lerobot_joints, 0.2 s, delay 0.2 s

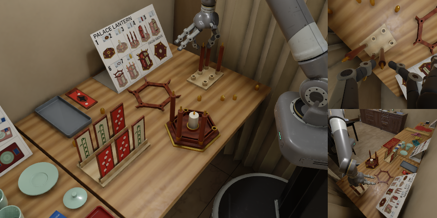R joints 34 40 -24 86 0 68 -102, 453 -474 184, 0 0 -100, 94 35 1, 33, tips 0 -29 176, 30 124 157, 0 27 178, -30 125 157. Torso joints 756. Base. Camera 457 806 969, 10 -71 -69, -99 -16 2
{"j1.pos": 33.9, "j2.pos": 39.6, "j3.pos": -24.2, "j4.pos": 86.3, "j5.pos": -0.4, "j6.pos": 68.2, "j7.pos": -102.4, "grip.pos": 21, "thumb_x.pos": 0.0, "thumb_y.pos": -29.3, "thumb_z.pos": 175.8, "index_x.pos": 30.3, "index_y.pos": 124.3, "index_z.pos": 156.9, "middle_x.pos": 0.0, "middle_y.pos": 26.7, "middle_z.pos": 178.1, "ring_x.pos": -30.3, "ring_y.pos": 124.9, "ring_z.pos": 156.7, "t1.pos": 756.3, "forward.pos": 0.0, "left.pos": 0.0, "turn_left.pos": 0.0}

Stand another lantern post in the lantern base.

{"j1.pos": 34.3, "j2.pos": 41.1, "j3.pos": -23.6, "j4.pos": 87.3, "j5.pos": 1.4, "j6.pos": 65.0, "j7.pos": -102.0, "grip.pos": 15, "thumb_x.pos": 0.0, "thumb_y.pos": -24.3, "thumb_z.pos": 175.8, "index_x.pos": 30.3, "index_y.pos": 124.6, "index_z.pos": 156.6, "middle_x.pos": 0.0, "middle_y.pos": 21.7, "middle_z.pos": 178.1, "ring_x.pos": -30.3, "ring_y.pos": 125.4, "ring_z.pos": 156.0, "t1.pos": 756.1, "forward.pos": 0.0, "left.pos": 0.0, "turn_left.pos": 0.0}
